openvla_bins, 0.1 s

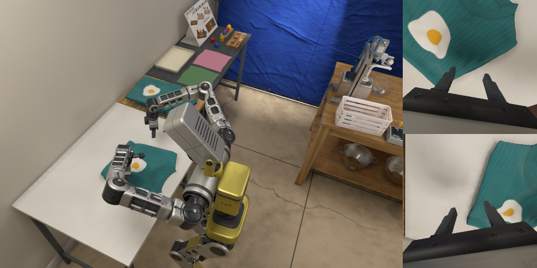R -280 -15 1719, -12 65 75, 23 75 -62, 62. L -384 214 1533, -13 64 76, 22 76 -61, 63. Base. Camera 1385, 4 -68 -73

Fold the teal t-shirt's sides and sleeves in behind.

135 129 126 126 137 136 144 136 131 127 126 137 136 146 128 128 128
